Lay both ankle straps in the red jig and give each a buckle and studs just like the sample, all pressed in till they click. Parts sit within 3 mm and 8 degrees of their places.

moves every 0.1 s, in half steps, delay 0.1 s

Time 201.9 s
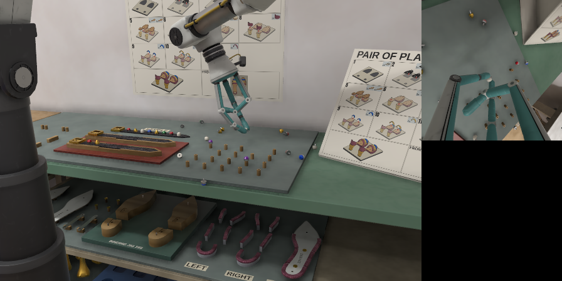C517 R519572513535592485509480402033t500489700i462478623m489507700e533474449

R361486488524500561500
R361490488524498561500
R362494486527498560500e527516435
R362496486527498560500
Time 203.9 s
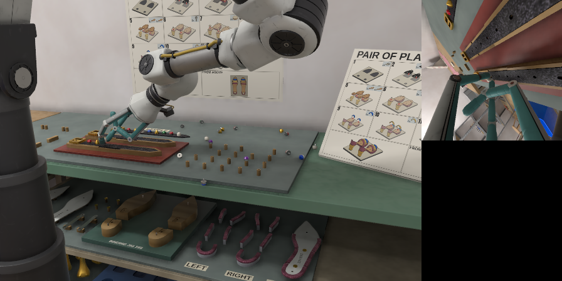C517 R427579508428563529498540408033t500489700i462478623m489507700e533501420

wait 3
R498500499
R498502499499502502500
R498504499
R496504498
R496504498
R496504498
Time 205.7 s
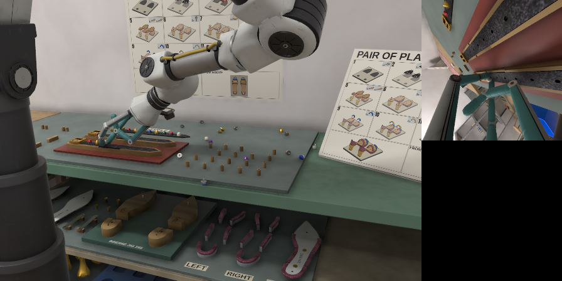C517 R427580508427562529497540408033t500489700i462478623m488506700e532502420

hold
Rt500496501
Rt500496501
Rt500496501
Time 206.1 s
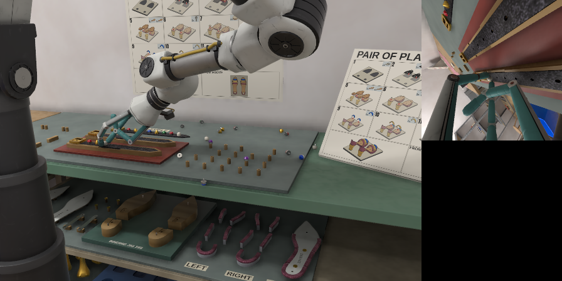C517 R427580508428562529497540408038t500485699i462478623m485508700e532502420

Rt500498500m500500499
hold
hold
Rm499501500
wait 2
R498486499
R498474499498502499500
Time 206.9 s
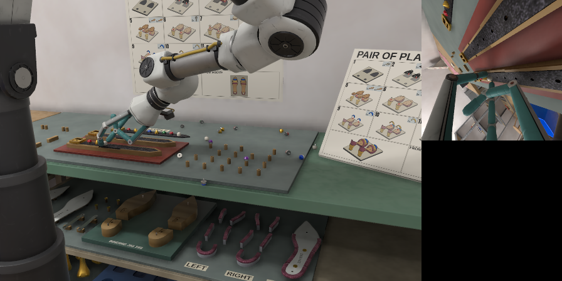C517 R427580508428562529497540408040t500482700i462478623m485509699e532502420

R508470497487512500500
R520476492471526504500
R540482486450548507500
R560486482433568510500
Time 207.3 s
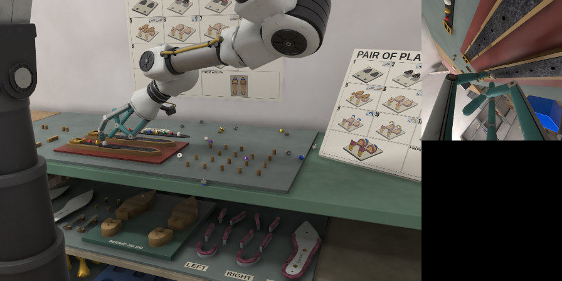C517 R429577508429564530489531406040t500482700i462478623m485509699e533501418

R577488479423582512500
R586490478421592513500
R594490477423596512500
R597492474427600513500
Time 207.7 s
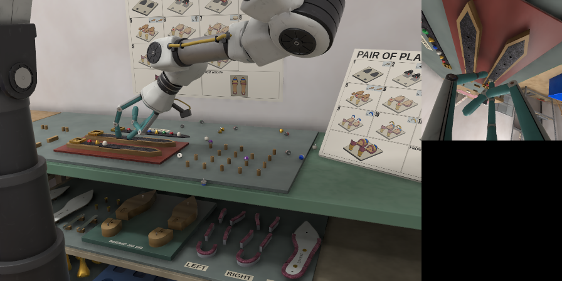C517 R442576505439573530447491415040t500482700i462478623m485509699e536500411

R600492473431602513500
R602494474436604513500
R603494475438604512500
R602494474442606514500
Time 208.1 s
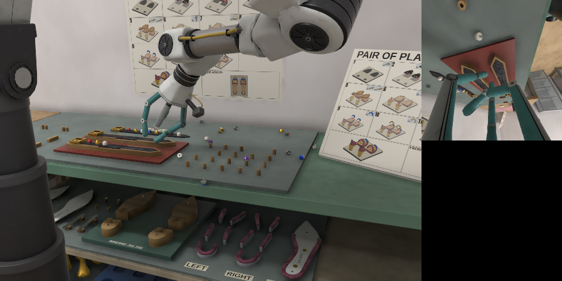C517 R459575501451581532414462465040t500482700i462478623m485509699e539498401

R603496475446608514500
R603496472453610515500
R602496474457612515500
R604498473460612514500
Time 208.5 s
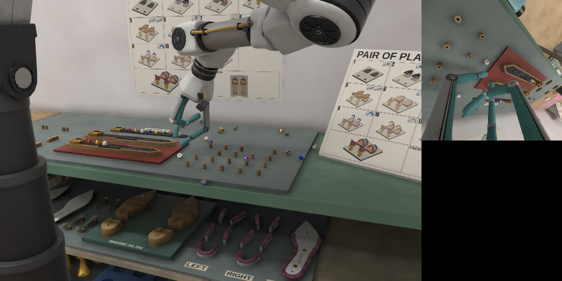C517 R477575497464588532416454530040t500482700i462478623m485509699e541495394

R603498475464614514500
R604498473469614514500
R604498473473616514500
R604498473478616514500
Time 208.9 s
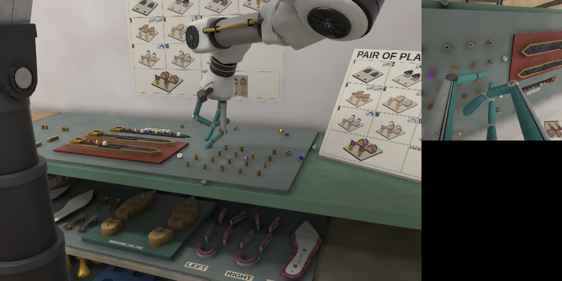C517 R495576493477592533456461581040t500482700i462478623m485509699e542492386

R603498475482618514500
R603500475485618513500
R602500474491618514500
R602500474496620513500
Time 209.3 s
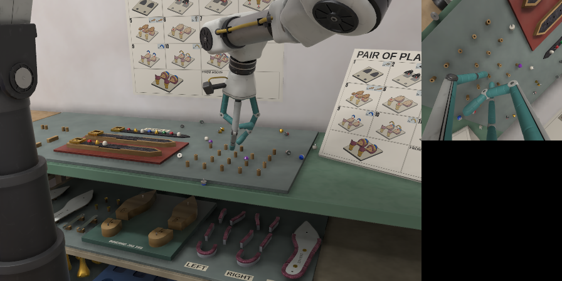C517 R513576489492594533517469594040t500482700i462478623m485509699e542490380

R602500474500620513500
R602500474505622513500e492498467
R600502473509622513500e487506467
R595502475514620513500
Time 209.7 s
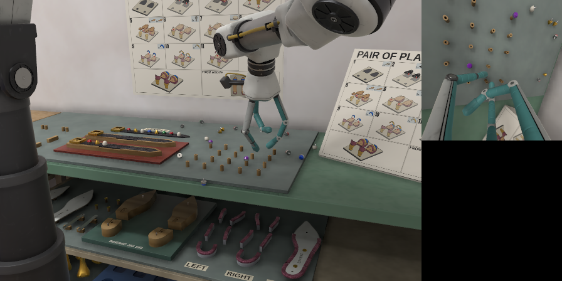C517 R531576486506594533574473562040t500482700i462478623m485509699e541490374

R587504476516616512500
R577504479519606511500
R562506483516584508500
R546506487513558506500
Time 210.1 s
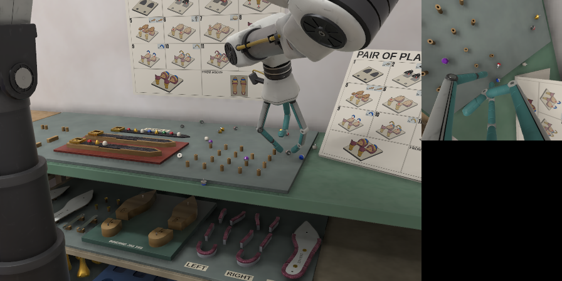C517 R546577482520592532597477505040t500482700i462478623m485509699e537494369

R526504493508534502500
hold
R501498498
hold
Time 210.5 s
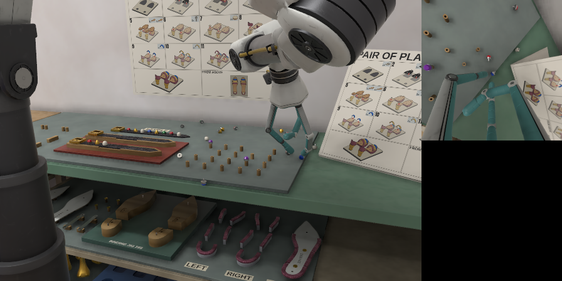C517 R551578481525591532597480484040t500482700i462478623m485509699e534498368

hold
R498498499
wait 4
R498504499517498488500
R500510500534496476500
R498516499547496467500
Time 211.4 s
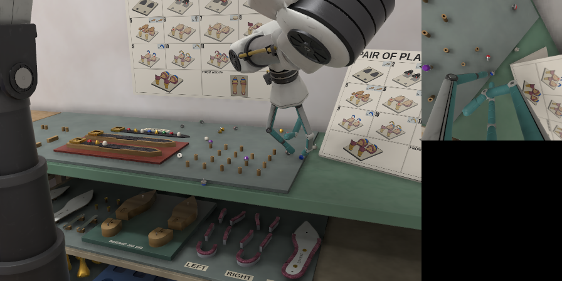C517 R552578481526591533596478484040t500482700i462478623m485509699e534498367

R497516501549496464500e409554422
R498518504535496473500e422550449
R501520507e449536477
R505516509e475522497
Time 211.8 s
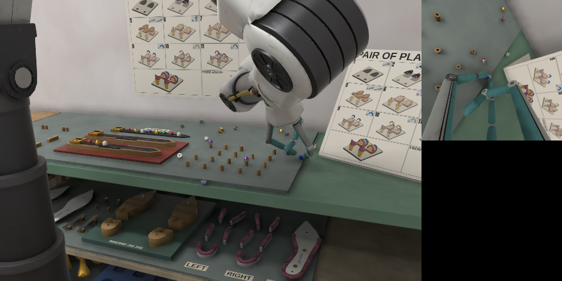C517 R553580483539574554592467479040t500482699i462478623m485509699e522506356

R505512507504500497500e490512502
R502506505e496504503
hold
hold
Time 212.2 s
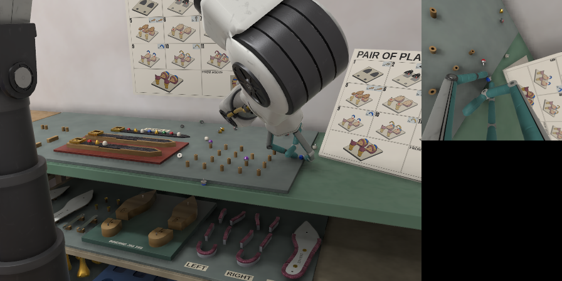C517 R554583485541571557591465478040t500482699i462478623m485509699e519509356

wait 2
Rt500502501m502499501
R498498499
hold
Rt500502501m504498500
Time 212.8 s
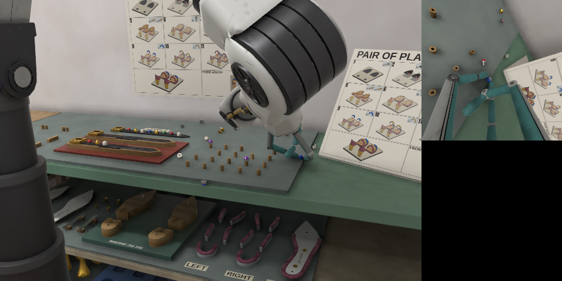C517 R554583485541571557591465478038t500484700i462478623m486508700e518509356

Rt500503500m504498499
Rt500504500
Rt500506498m502498499
Rm503496499
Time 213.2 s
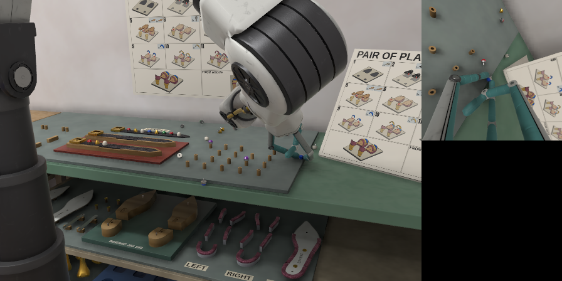C517 R554583485541571557591465478034t500487701i462478623m489507700e518509356

Rm503495499
Rt500504498m503494498
hold
Rt500504499
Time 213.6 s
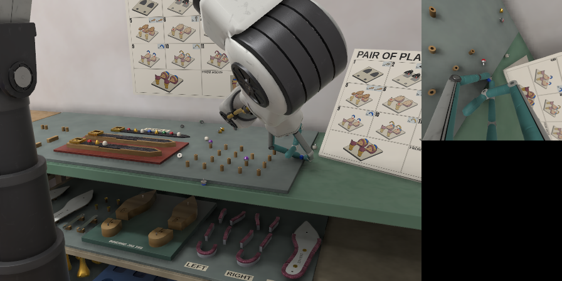C517 R554583485541571557591465478033t500489699i462478623m489507700e518509356

hold
hold
R498488499
R496478500
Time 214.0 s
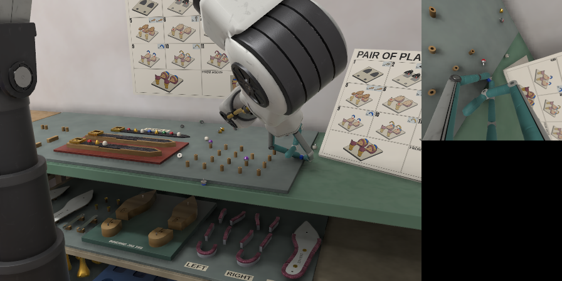C517 R554583485541571557591465478033t500489700i462478623m488507700e518509356

R488470503497500505500
R472470507494502513500
R441468516487506527500
R409470523481508540500e544484546
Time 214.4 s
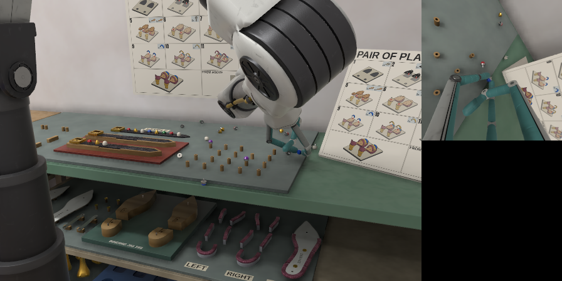C517 R552579485538574556592468478033t500489700i462478623m488507700e521507356

R381474529476510549500e539496566
R366478533472510553500e527512578
R357482533472512553500e508530588
R354484536470512552500e494542595
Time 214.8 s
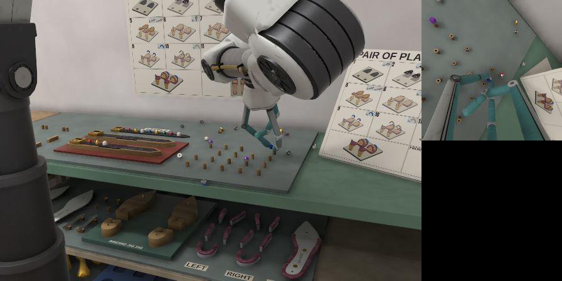C517 R533576489521587544596490475033t500489700i462478623m488507700e526507365

R354488536471512550500e483548599
R354490536470512548500e474550603
R356492537470512548500e467548604
R356492537469512545500
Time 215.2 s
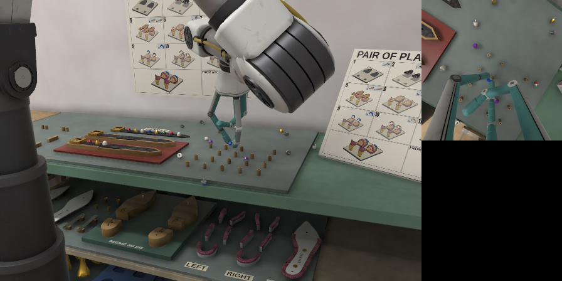C517 R508576493498596528594512468033t500489700i462478623m488507700e523515381

R356494537469512545500
R354496536467512544500
R356500537466512543500
R356500537466512543500
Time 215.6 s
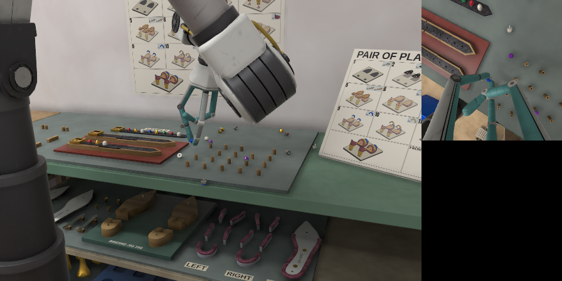C517 R484575498475596512587527458033t500489700i462478623m488507700e515522398

R356502537465512541500
R355504534465512541500
R355508534462512542500
R359510534460512541500
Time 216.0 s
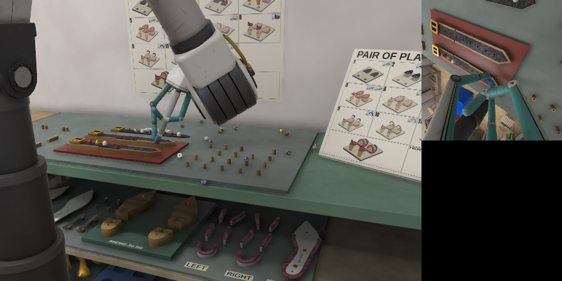C517 R460576502454589496576536446033t500489700i462478623m488507700e503528414

R371512533461510539500e430506580
R387514527466508534500e440500569
R415514519474506525500
R441514511483504516500
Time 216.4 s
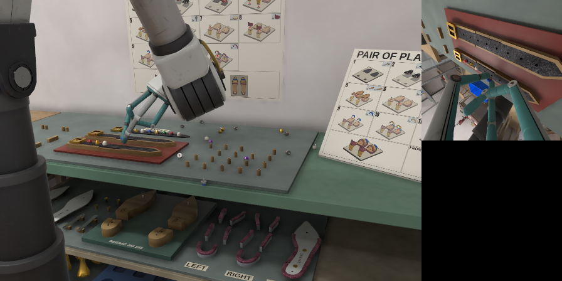C517 R438577506436575481565538434033t500489700i462478623m488507700e491529427

R468508507
hold
hold
R496500498
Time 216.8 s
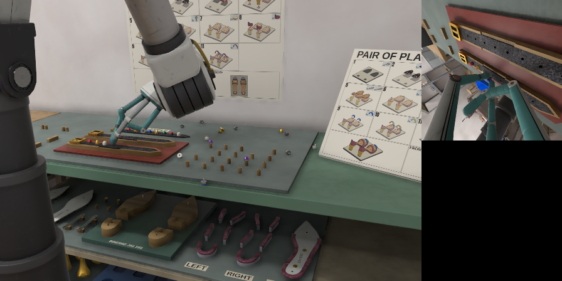C517 R433578507432570477562538431033t500489700i462478623m488507700e486529431

hold
hold
R498498499
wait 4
R500500500500502500500
R500502500
hold
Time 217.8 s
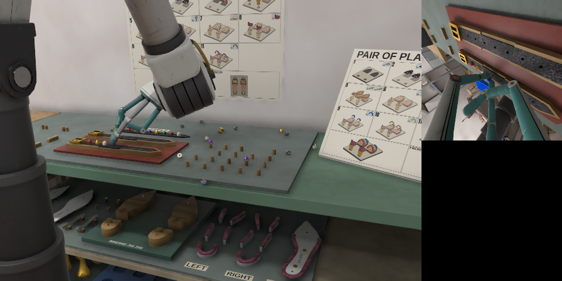C517 R433578507432570478562538431033t500489700i462478623m488507700e486529431

R498502499
R498502499
R498502499
R498504499
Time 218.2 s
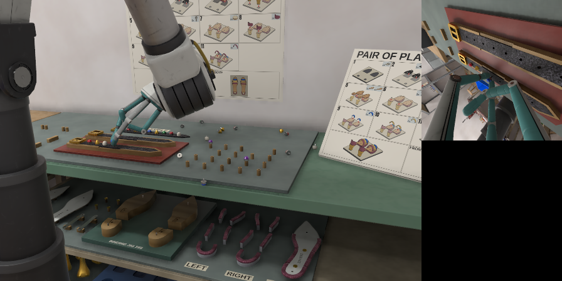C517 R433579507432570478561538431033t500489700i462478623m488507700e486529431

R498504499
R498504499
hold
hold
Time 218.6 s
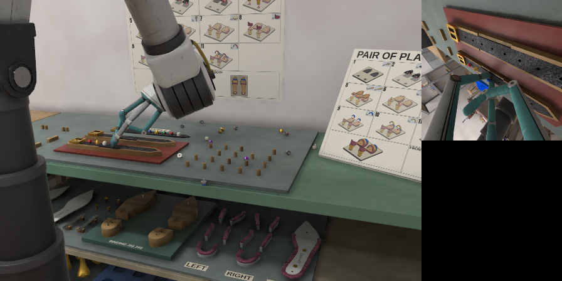C517 R433580507432570478561538431033t500489700i462478623m488507700e486529431

hold
hold
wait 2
Rt500498499m497502500
hold
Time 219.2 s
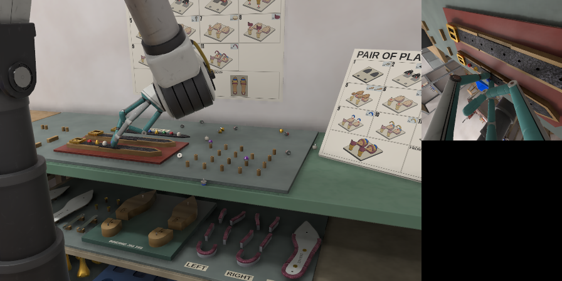C517 R433580507432570478561538431033t500489700i462478623m487506700e486529431

hold
Rt500497500
Rt500496501
Rt500496501
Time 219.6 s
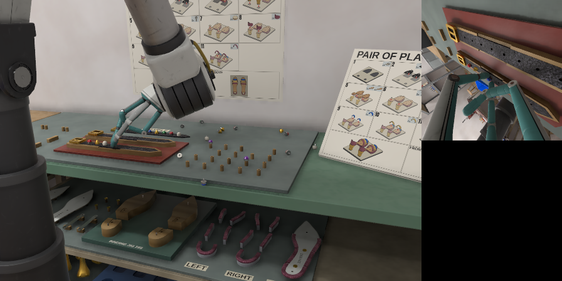C517 R433580507432570478561538431037t500486699i462478623m485508700e486529431

hold
hold
hold
R496486498
R498474499
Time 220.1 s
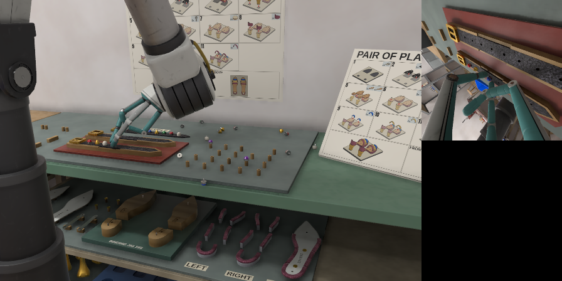C517 R433580507432570478561538431040t500483700i462478623m485508700e486529431

R505464503507496499500
R516464508517492497500
R540464519537482492500
R563468531555474487500
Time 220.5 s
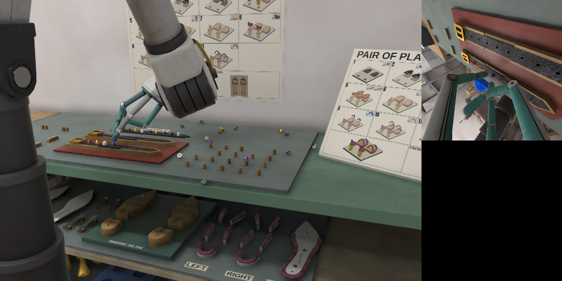C517 R435575508433572480563541434040t500483700i462478623m485508700e487529431

R586472542569466482500
R599478548573460478500
R607486550573458473500
R608490552570458470500
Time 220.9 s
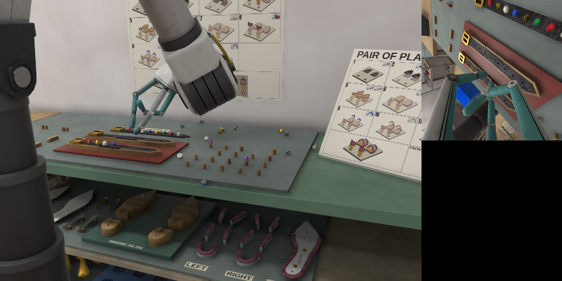C517 R449572516443582497577553465040t500482700i462478623m485508700e496527428

R610494553569458469500
R610496553566456465500
R612500554562456463500
R610502553561456461500
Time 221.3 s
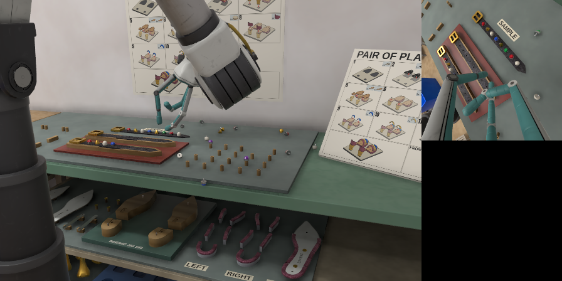C517 R467572527455588517589545504040t500482700i462478623m485508700e506523424

R610504553559456457500
R608508552558456453500
R608510552556456449500
R607514550554458448500
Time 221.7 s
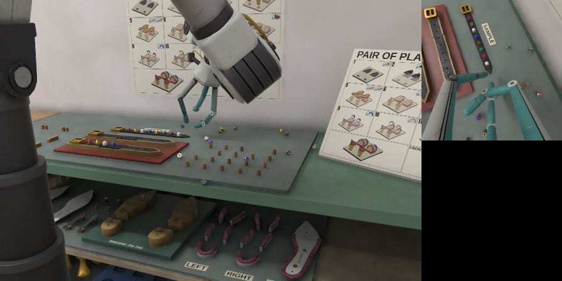C517 R486573537469587537591517537040t500482700i462478623m485508700e513520420

R596516544549460448500
R582520537543464452500
R559520529532474462500
R538520518521484475500
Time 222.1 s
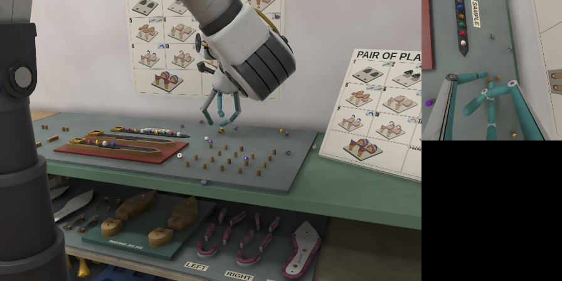C517 R503576546482582555580480556040t500482700i462478623m485508700e518518415

R519512511511492486500
R509506504
hold
hold
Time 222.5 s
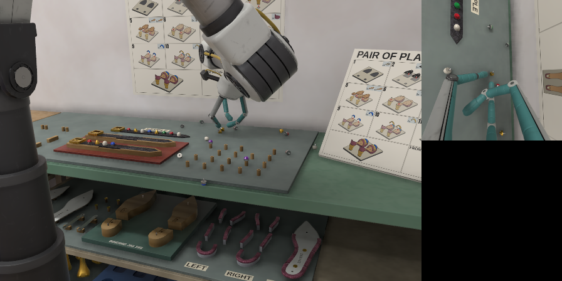C517 R507578548485579559575470559040t500482700i462478623m485508700e518518413

hold
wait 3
R495502506500504500500
R492506516500508500500
R490508524500512500500
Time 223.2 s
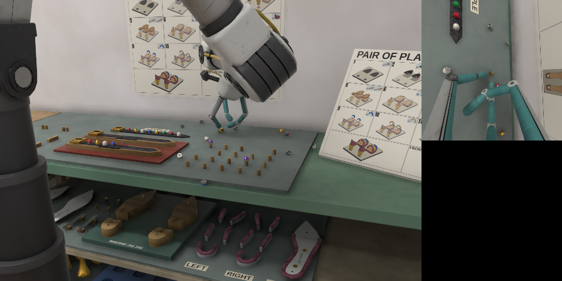C517 R507579549486579560576470558040t500482700i462478623m485508700e518518414

R491510529500512500500
R492512525
R495516520
R496514513
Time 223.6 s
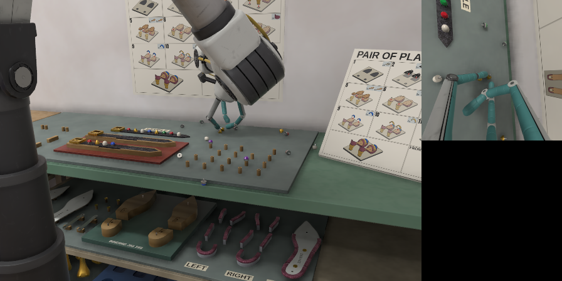C517 R506581553489579560579470554040t500482700i462478623m485508700e514520417

R497512507
hold
hold
Rm500501500
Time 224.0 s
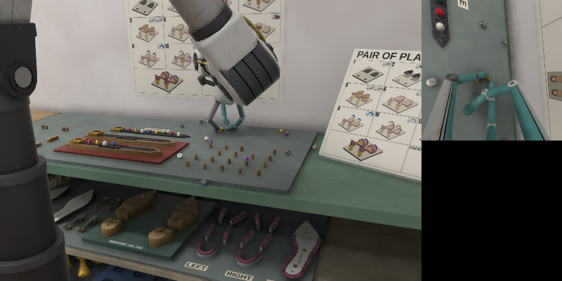C517 R506583554490579560579470553039t500483700i462478623m485508700e512521419

Rm499502499
hold
Rt500498500m499501500
Rt500502501m502498501
Rm502498501
hold
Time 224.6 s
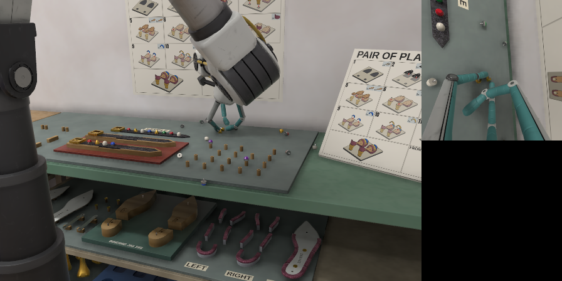C517 R506583554489579560579470553039t500484700i462478623m485509700e512521419

R497500501t500503500m502498500
Rt500503500m503498500
Rt500504500m503498500
Rt500504500m503498500
Rt500504499m503497500
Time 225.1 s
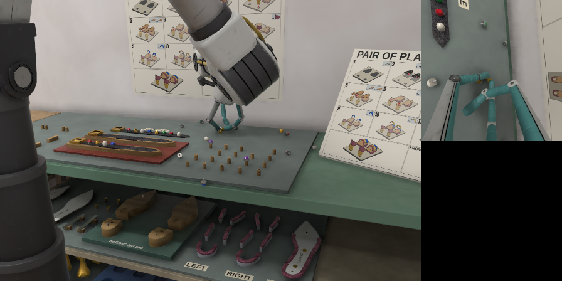C517 R506583554489579560579470553034t500488700i462478623m488507700e512521419

Rm504497499
R498498499t500501499m504496498
Rm503495498e507496499
Rt500500499m503494498
